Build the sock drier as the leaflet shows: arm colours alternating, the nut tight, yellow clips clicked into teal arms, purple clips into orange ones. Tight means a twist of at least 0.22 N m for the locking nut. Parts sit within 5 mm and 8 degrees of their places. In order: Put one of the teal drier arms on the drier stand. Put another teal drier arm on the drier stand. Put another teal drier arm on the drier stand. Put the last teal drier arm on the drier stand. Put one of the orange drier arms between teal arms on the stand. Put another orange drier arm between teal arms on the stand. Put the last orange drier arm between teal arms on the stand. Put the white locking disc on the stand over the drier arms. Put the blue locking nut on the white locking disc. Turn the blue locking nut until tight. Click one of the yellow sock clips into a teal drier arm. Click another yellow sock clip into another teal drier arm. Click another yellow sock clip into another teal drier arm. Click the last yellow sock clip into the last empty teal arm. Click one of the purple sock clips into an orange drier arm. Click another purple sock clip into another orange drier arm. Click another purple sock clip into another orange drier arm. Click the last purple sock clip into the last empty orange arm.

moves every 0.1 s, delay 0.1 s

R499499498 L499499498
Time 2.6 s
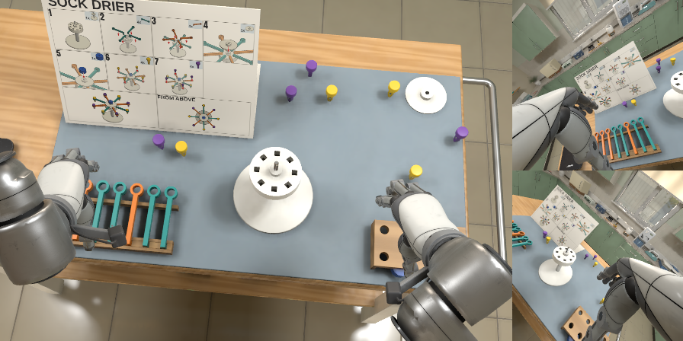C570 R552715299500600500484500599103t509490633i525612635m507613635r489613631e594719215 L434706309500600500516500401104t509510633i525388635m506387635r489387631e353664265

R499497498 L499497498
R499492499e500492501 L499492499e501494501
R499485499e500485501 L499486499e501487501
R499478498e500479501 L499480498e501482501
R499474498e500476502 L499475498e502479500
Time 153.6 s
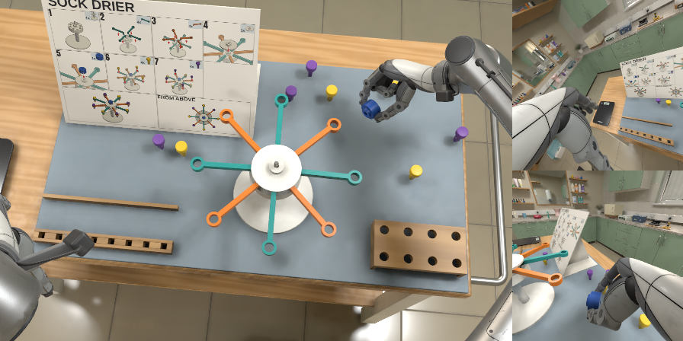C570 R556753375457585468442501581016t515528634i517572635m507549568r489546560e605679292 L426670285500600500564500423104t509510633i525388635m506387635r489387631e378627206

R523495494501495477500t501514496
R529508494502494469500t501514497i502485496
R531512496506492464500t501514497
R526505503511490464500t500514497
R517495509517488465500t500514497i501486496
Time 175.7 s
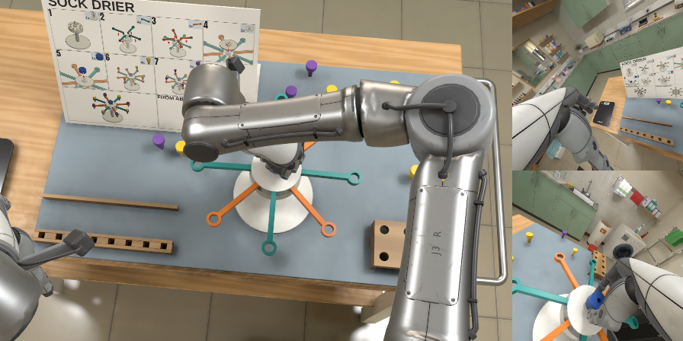C570 R507738340500600500593500464015t515528634i517572635m507547577r489543569e557657318 L426670285500600500564500423104t509510633i525388635m506387635r489387631e378627206

R500498499501539500500t502522494m500500497r500500497
R500498498500549500500t502522494m500500497r500501497e501500500
R499499498500553500500t502522493m500500497r500501497
R499499499500554500500t502522493m500500497r500501497
R499498499500554501500t502521494m500500497r500501497e520496494
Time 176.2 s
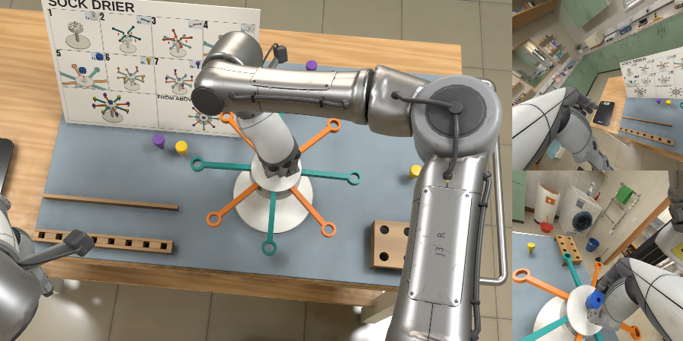C570 R507738339501600501546500411015t515529634i518572635m507547573r489544564e559657317 L426670285500600500564500423104t509510633i525388635m506387635r489387631e378627206

R499498498500554501500t502521494m500500497
R499498498500554501500t502521494m500501497r500501498
R499499499500554501500t502521494r500501499
R499499499500555501500t502521494r500501499e535488482
R498498500501555501500t502521494
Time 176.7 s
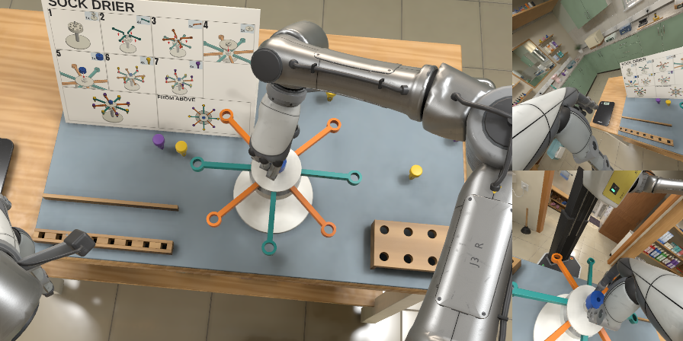C570 R507738339501600500451501413015t515529634i518572635m507548568r489546561e575653311 L426669285500600500564500423104t509510633i525388635m506387635r489387631e378627206

R499499500501554501500t502521494
R499499501501552501500t502521494
R499499501501544501500t502521494
R499499501502535501500t502521494
R500499502502530501500t503522493
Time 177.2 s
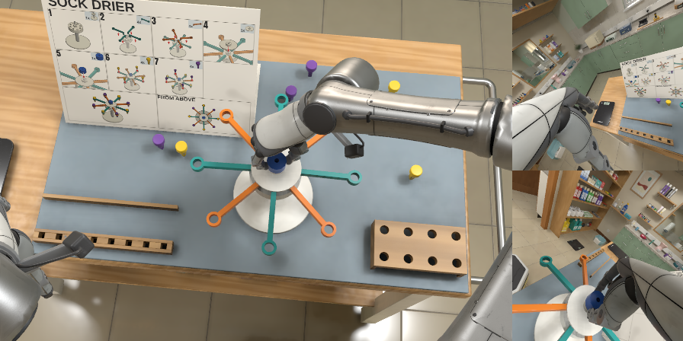C570 R506738339502600499401502489015t515529634i518572635m507548568r489546560e592646300 L426669284500600500564500423104t509510633i525388635m506387635r489387631e378627206

R500499502501529501500t503522493
R500499501501528501500t503522493
R500500500501528500500t503522493
R500500500501528500500t503523494
R500500500502531500500t503523494i501480494
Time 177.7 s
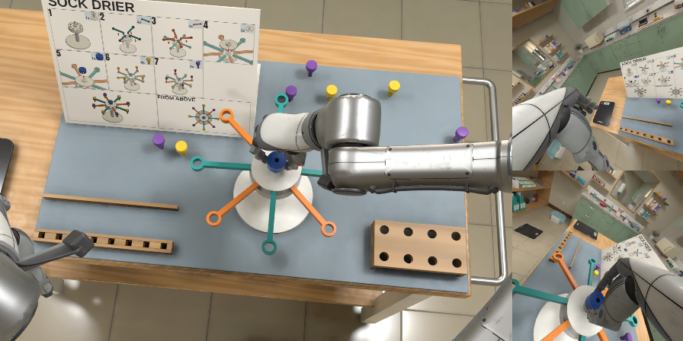C570 R506738339501600498409502542015t515528634i518571635m507548568r489546560e598645295 L426669285500600500564500423104t509510633i525388635m506387635r489387631e378627206

R501499501502538500500
R501499501501545500500
R501500501501550500500t503521494i502483495e482512518
R501500501502553500500t503518495i502487496
R501499501502554499500t503516496i502489497
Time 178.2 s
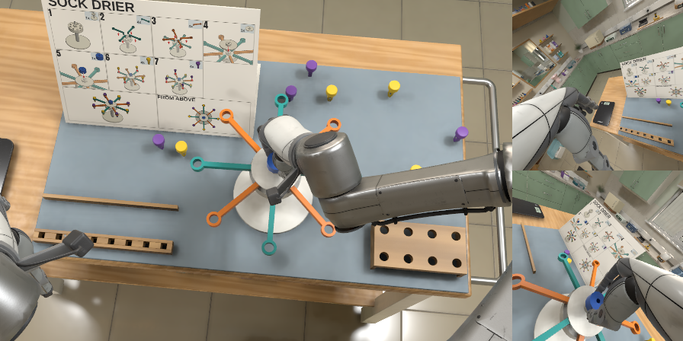C570 R506738339499600498461502592016t515527634i516571635m507548568r489546560e596650298 L425669285500600500564500423104t509510633i525388635m506387635r489387631e378627206

R501499501501555498500t502514497i501491498e457517531
R501500500500555498500t503516496i501490497
R501499499500552498500t503519496i501488497
R501499499500543497500
R501499499500531497500t503520495e470506513
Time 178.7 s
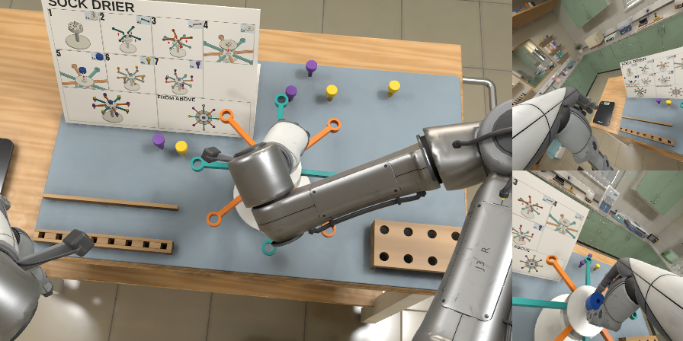C570 R506738340497600499556502583017t515526634i516571635m507548568r489546560e577657311 L425670285500600500564500423104t509510633i525388635m506387635r489387631e378627206

R501499499500517498500t503518495
Rt503516496i502488497
Rt503515496i502490497
Rt502514497
Rt502510498i501493498
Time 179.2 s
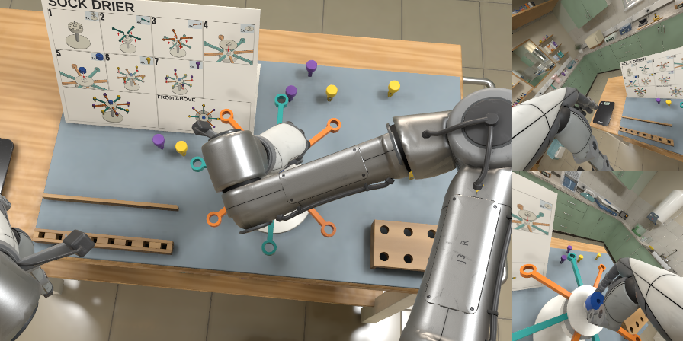C570 R506738340499600500577501563016t515527634i517571635m507548568r489546560e570658314 L426669285500600500564500423104t509510633i525388635m506387635r489387631e378627206

Rt501503500i500498500
Rt500499500i499500500
Ri500501500
Ri500501500
R500499498t500500499i500502500
Rt500498500i500504500
Rt499495500i500507500m500499504r500499504
Rm500499506r500499506
Rt500498500m500500508r500499506
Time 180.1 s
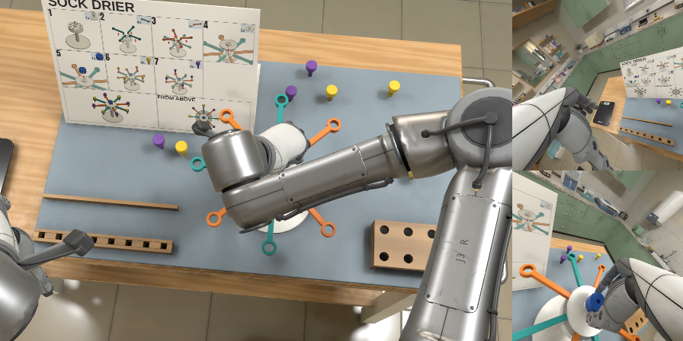C570 R507738340499600500577501563023t514522634i516576635m507548568r489546561e570658314 L426670285500600500564500423104t509510633i525388635m506387635r489387631e378627206

Rm500500507r500499506
Rt500501500i500501500m500500506r500499505
R500499498501497500500r500499504
R500499499500487500500m500500502
R500498499500474500500m500500501
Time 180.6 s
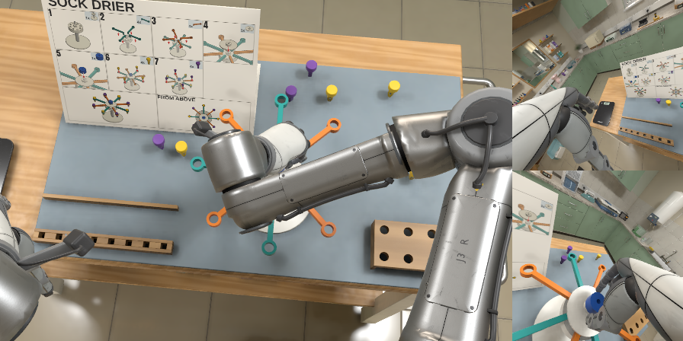C570 R506738340499600500576500565027t514521634i516580635m507547579r489544570e570658314 L426670285500600500564500423104t509510633i525388635m506387635r489387631e378627206

R500498498500461500500
R500499498500451501500
R500499498500446501500
R501498498501446501500
R500498498500445501500
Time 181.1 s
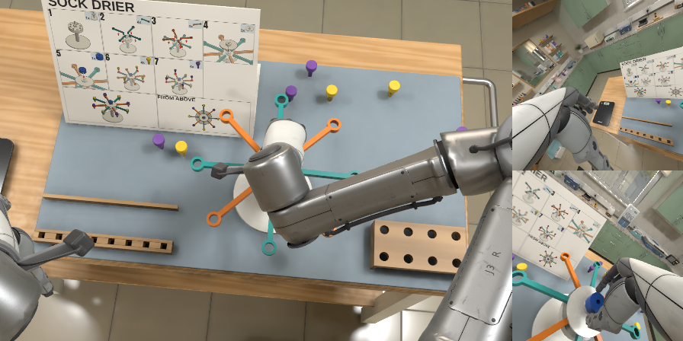C570 R506738340501600499513501599027t514521634i516581635m507547580r489544571e586655306 L426669285500600500564500423104t509510633i525388635m506387635r489387631e378627206

R500499498500446501500
R500499498500449502500
R501498498499452502500
R501498499499459502500
R500497500500467502500
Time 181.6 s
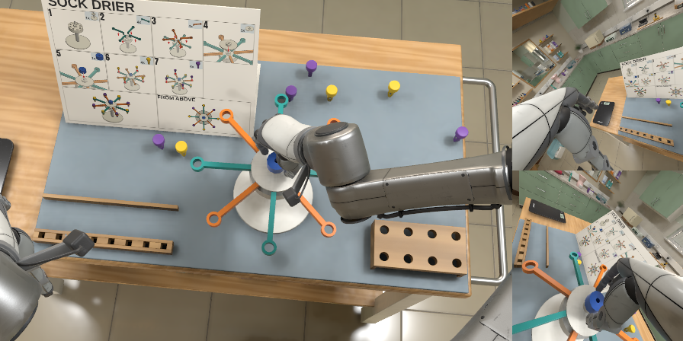C570 R506739339502600499427502568027t514521634i516581635m507547580r489544571e599648295 L426670285500600500564500423104t509510633i525388635m506387635r489387631e378627206

R500498499500471501500e492491504
R500498498500473501500
R500498498500472500500
R500498498500471499500
R499498497499471500500
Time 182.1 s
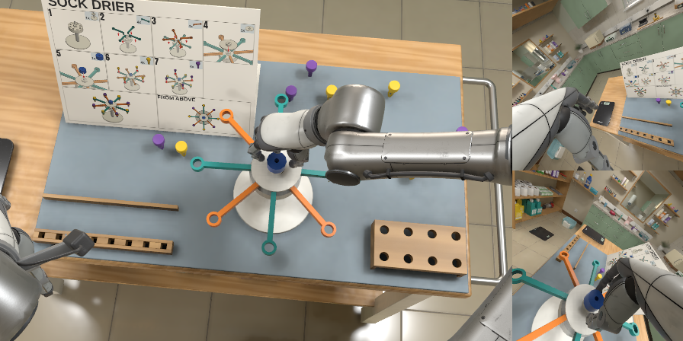C570 R507738340500600500402500519027t514521634i516581635m507547580r489544571e596644296 L425670285500600500564500423104t509510633i525388635m506387635r489387631e378627206

R499498497499468500500
R499498498499458499500
R499498497499449499500
R499499497499446500500
R500499498499446499500e458517526
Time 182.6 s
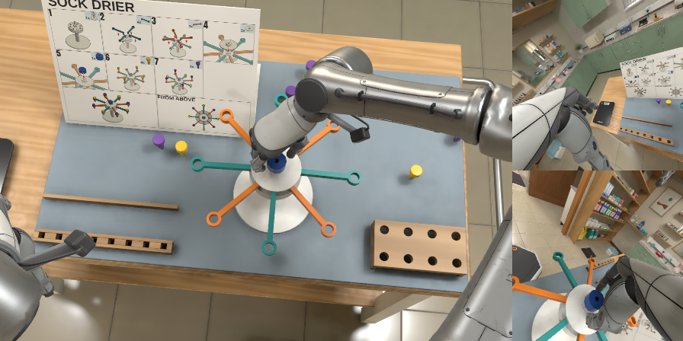C570 R506738339500600501413500450027t514521634i516581635m507547580r489544571e586648304 L426669285500600500564500423104t509510633i525388635m506387635r489387631e378627206

R501499498499446498500
R500499498500445498500
R501499498500445498500e458514518
R501499499500446498500
R501499499501446498500e467508511
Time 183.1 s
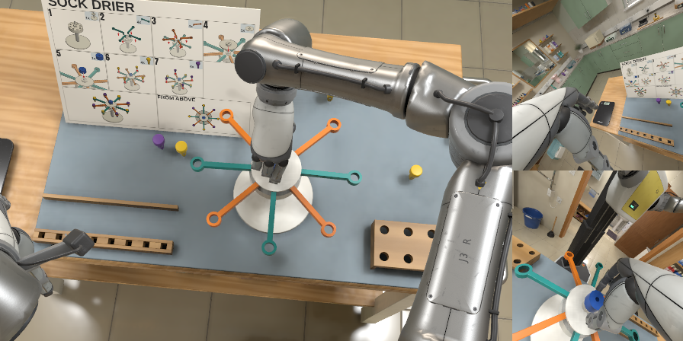C570 R506738339498600500495500400027t514521634i516581635m507547580r489544571e567655315 L425670285500600500564500423104t509510633i525388635m506387635r489387631e378627206

R501499499501446498500
R501498500501446498500e480502505
R501499500501449498500
R501499499502457498500
R500499499502469499500
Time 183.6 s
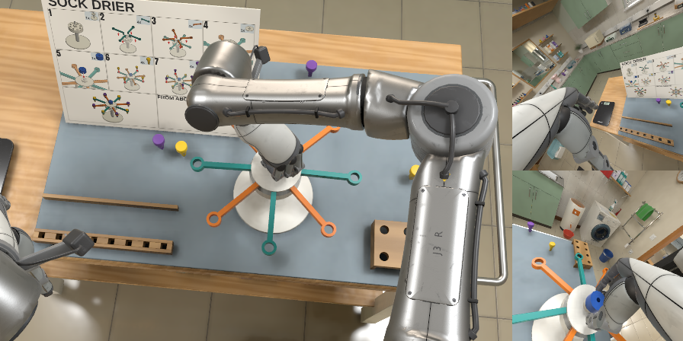C570 R507738340499600499580500440027t514521634i516581635m507547580r489544571e557657318 L425669285500600500564500423104t509510633i525388635m506387635r489387631e378627206

R500499499501484499500
R500499499
hold
hold
hold
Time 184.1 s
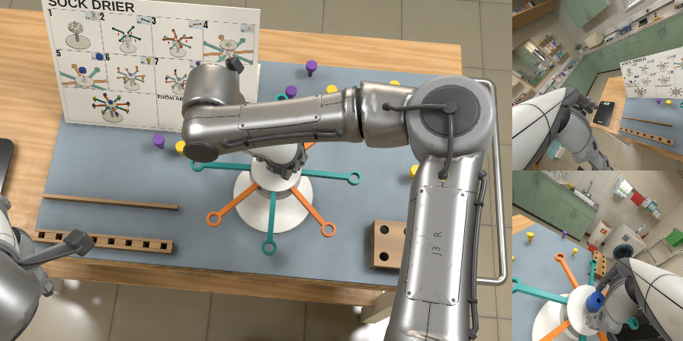C570 R507738340500600500594500466027t514521634i516581635m507547580r489544571e557657318 L426670285500600500564500423104t509510633i525388635m506387635r489387631e378627206

hold
Rt501503500i500498500
Rt501505500i500496500
Rt501505500i500496500
Rt501505500i500496500
Rt501504500i500496500
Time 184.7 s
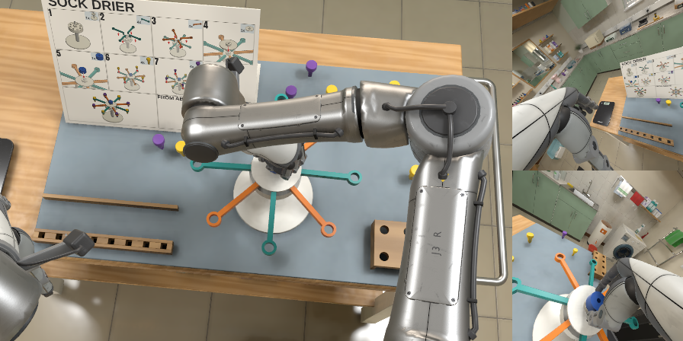C570 R507738340500600500594500465021t514525634i516577635m507547580r489544571e557657318 L426670285500600500564500423104t509510633i525388635m506387635r489387631e378627206

Rt500499500i500496500
Ri500496500
Rt501508498i501494499
Rt501516497i501487497m500500497r500500497
Rt501514497i501490497
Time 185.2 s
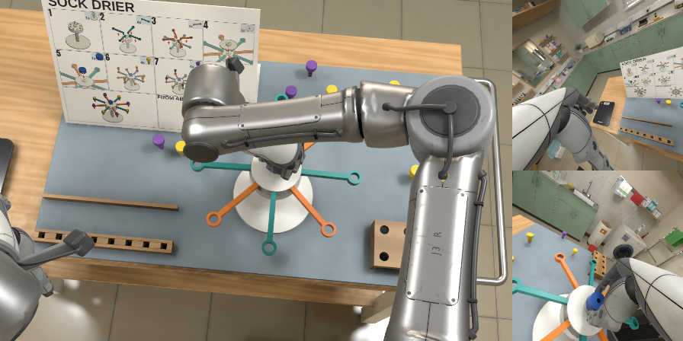C570 R507738340500600500594500465018t515526634i517574635m507547580r489544571e557657318 L426670285500600500564500423104t509510633i525388635m506387635r489387631e378627206

R500499498500504500500t501511498i501492498m500500496r500500497
R500499498501515500500t500510498i501491498m500500497r500500497
R501499498501528500500t501511498m500500497r500500497e496501501
R501499498500541500500t501511498m500500497r500500497
R500499497500549500500t501512497i501490497m500500497r500501497e503499499
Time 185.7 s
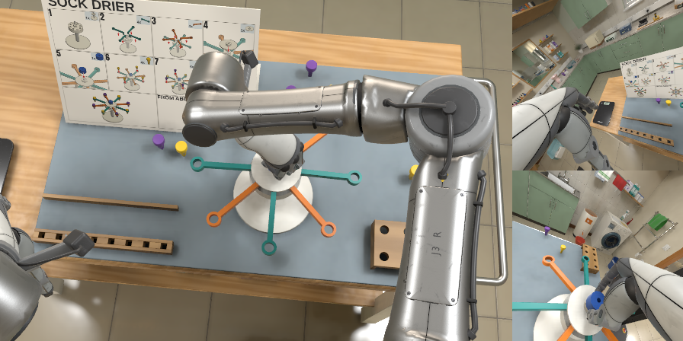C570 R507738340500600501580500440017t515527634i517573635m507547574r489544566e557657318 L426670285500600500564500423104t509510633i525388635m506387635r489387631e378627206

R499499498500553500500t501515496i501487496m500500497r500501497
R499499498500554501500t501517496i502485496m500500497r500501497
R500499498500554501500t501518495i502482495m500500497r500501497e523498493
R499499498500553501500t501520494i503479494m500501497
R499499498500553501500t501521494r500501499
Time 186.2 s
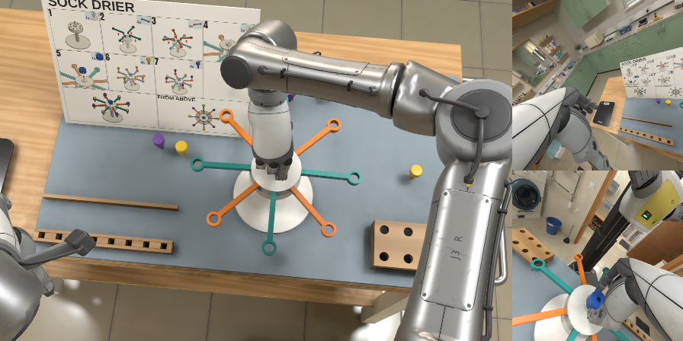C570 R507738339501600501494501400016t515528634i517574635m507547569r489545561e565656315 L426669285500600500564500423104t509510633i525388635m506387635r489387631e378627206

R499499499500554501500t501521494r500501499e534489484
R499499499500554501500t501521494
R498499499501554501500t501521494
R499499500501554501500t502521494
R499499500501550501500t502521494
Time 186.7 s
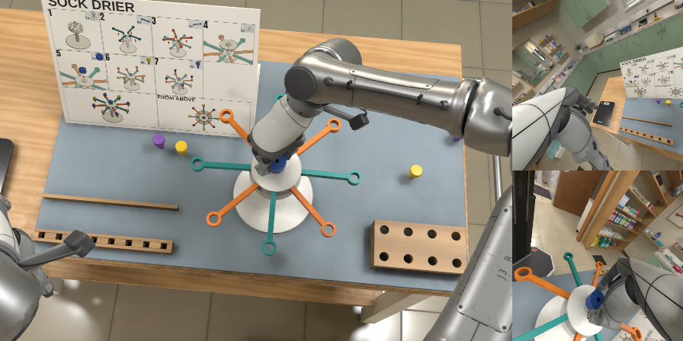C570 R507738339502600500412501452016t515528634i518573635m507548568r489547560e584650306 L426669285500600500564500423104t509510633i525388635m506387635r489387631e378627206

R499499501501541501500t502521494
R500500501501533501500t502522494
R500500501501530501500t502522494
R500500501501529500500t502522494
R500499501501528500500t502522494
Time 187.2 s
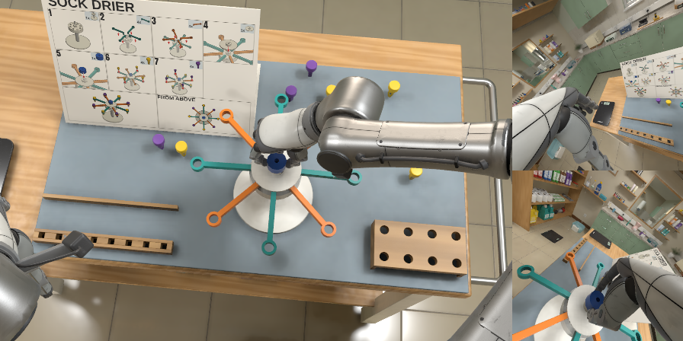C570 R506738339501600498402501519016t515528634i518573635m507548568r489547560e595645297 L425669284500600500564500423104t509510633i525388635m506387635r489387631e378627206

R500499501501527500500t502522494
R500500501501528500500t502522493
R500500500502533500500t502523493
R501500500502540500500t502523493
R500500501501546500500t502523493
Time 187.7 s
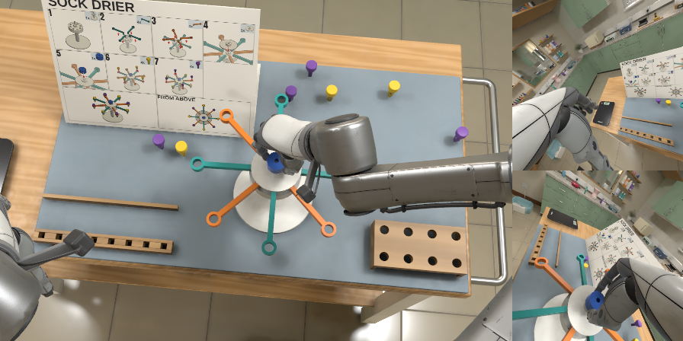C570 R506738339500600498427501568016t515528634i518572635m507548568r489547560e599647294 L426670285500600500564500423104t509510633i525388635m506387635r489387631e378627206

R500500501501551500500t503522493i502481494e479513520
R501500501501554499500t503523493
R501500501501555498500t503523493
R501500501500554498500t503523493
R501499500500554498500t503523493e455515528
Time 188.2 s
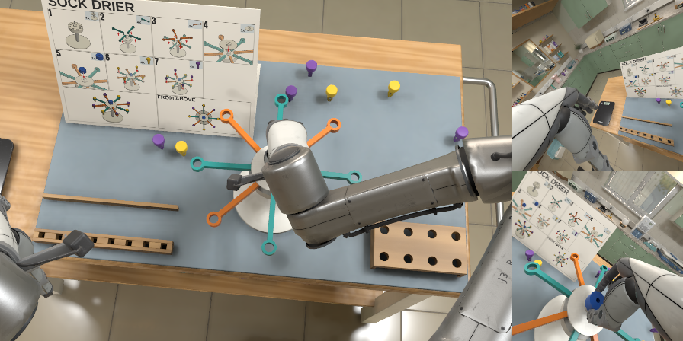C570 R506738339498600499514501599017t515527634i517572635m507548568r489547560e589654303 L425669285500600500564500423104t509510633i525388635m506387635r489387631e378627206

R501499500500551497500t503524494i502483495
R501499500500542497500t503524493
R501499499500529497500t503524493
R501499499500514498500t503524493
Rt503524493
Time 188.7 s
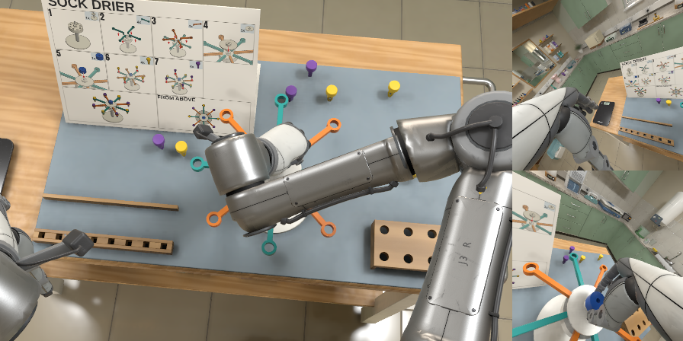C570 R506738340498600500576501564017t515527634i517572635m507548568r489547560e572659313 L425670285500600500564500423104t509510633i525388635m506387635r489387631e378627206

Rt503524493
Rt503524493
Rt502515497i501489497
Rt500502500i500498500
Rt500499500i500501500
hold
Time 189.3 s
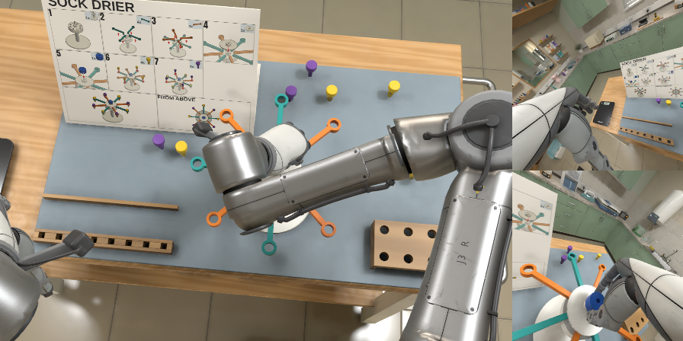C570 R506738340499600500577501564018t514525634i517572635m507548568r489547560e571660314 L426670285500600500564500423104t509510633i525388635m506387635r489387631e378627206

Rt500500499i500501500
Ri500501500
Rt499497500i500504500
Rt500496500i500506500m500499505r500498504
Rm500499506r500497507
Rt500499500i499504500m500500507r500497507
R499499498500496500500m500500507r500499506
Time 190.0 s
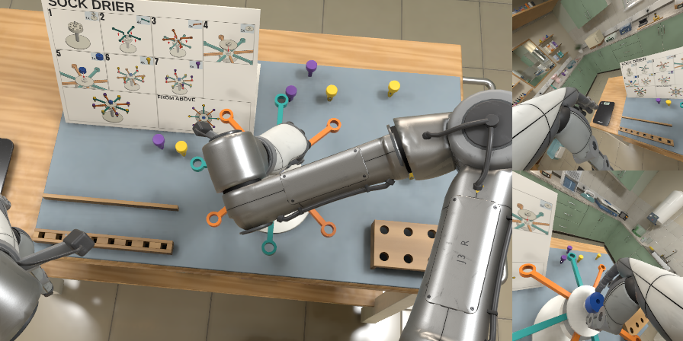C570 R507738340499600500577501564026t514520634i517578635m507547572r489544563e571660314 L426670285500600500564500423104t509510633i525388635m506387635r489387631e378627206

R499499498500485500500m500500506r500500505
R500499499500471500500e518493492
R501498499500458500500
R500498498500449501500
R500499497501446501500
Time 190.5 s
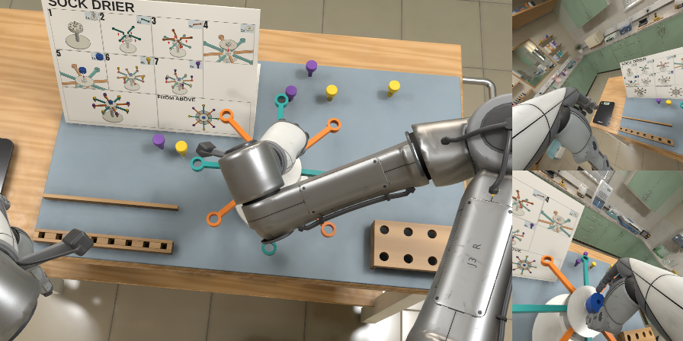C570 R506738340500600499547501588027t514521634i516580635m507547580r489543571e578657310 L425670285500600500564500423104t509510633i525388635m506387635r489387631e378627206

R501499498501445501500
R500499498500445501500
R500498498500447502500
R500498498499450502500
R501498498499453502500
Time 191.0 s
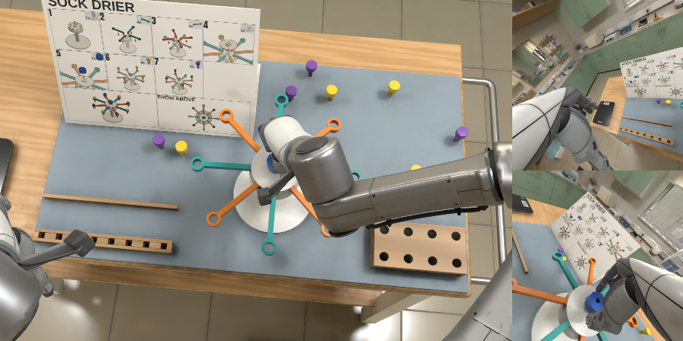C570 R506739340501600499452501588027t514521634i516580635m507547580r489544571e597650297 L426669285500600500564500423104t509510633i525388635m506387635r489387631e378627206

R500497499500460502500
R500497499500468502500
R500498499500472501500
R500498499500473500500e488492508
R500498498500472500500
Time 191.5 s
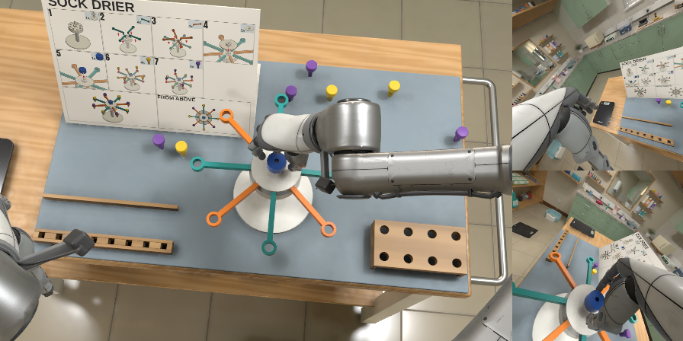C570 R507739340500600499407501536027t514521634i516580635m507547580r489544571e598646294 L426670285500600500564500423104t509510633i525388635m506387635r489387631e378627206

R499498497500471500500
R499498497499470500500
R499498497499465499500
R499498497499456499500
R499499498499449499500
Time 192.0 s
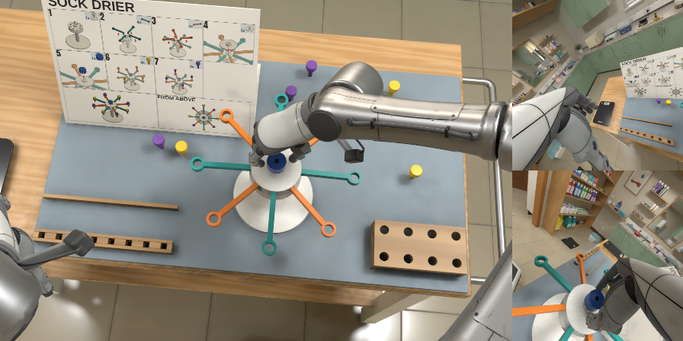C570 R507738340500600500402500481027t514521634i516580635m507547580r489544571e591646300 L426670285500600500564500423104t509510633i525388635m506387635r489387631e378627206

R500499498499446500500
R500499498499446499500e457517526
R501499498500446498500
R501499498500445498500
R501499498500445498500e458511517
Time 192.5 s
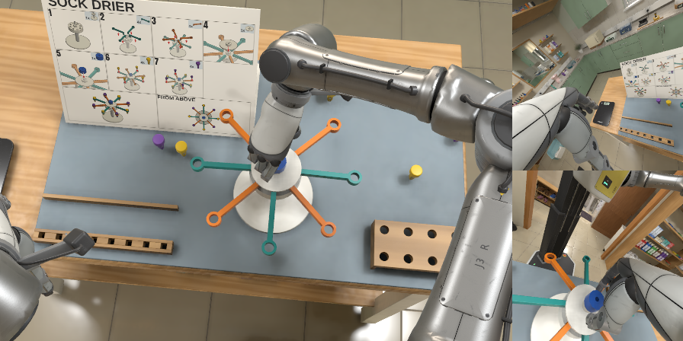C570 R506738339499600501460500408027t514521634i516580635m507547580r489544571e574654312 L425670285500600500564500423104t509510633i525388635m506387635r489387631e378627206

R501499499500446498500
R501499500501446498500
R501499499501446498500
R501499500502446498500e481503505
R501499500502450498500
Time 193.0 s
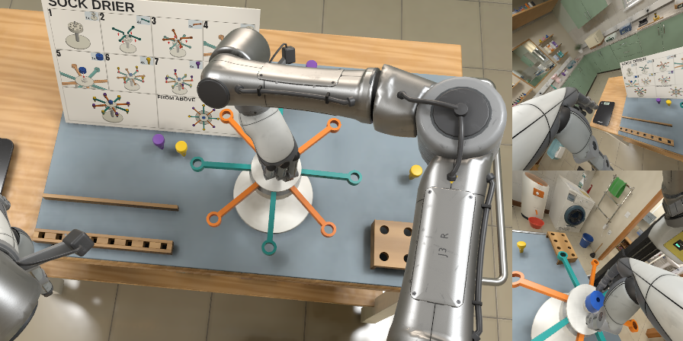C570 R507738339498600499555500417027t514521634i516580635m507547580r489544571e559658317 L425670285500600500564500423104t509510633i525388635m506387635r489387631e378627206

R500498499501459499500
R500498499501473499500
R501499499502487499500
hold
R500499499
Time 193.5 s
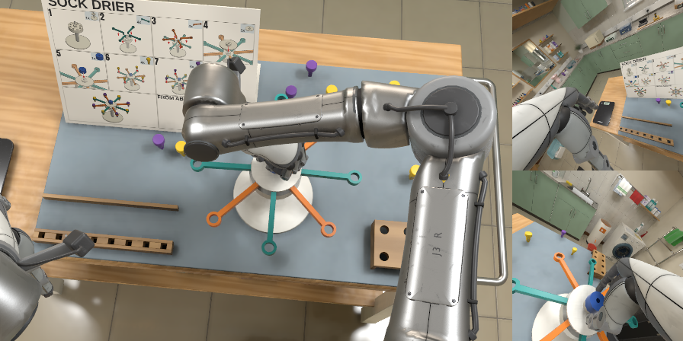C570 R507738339499600500594501465027t514521634i516580635m507547580r489544571e558658318 L426669285500600500564500423104t509510633i525388635m506387635r489387631e378627206

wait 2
Rt500501500
Rt501505500i500497500
Ri500493500
Ri500495500
Rt501503500
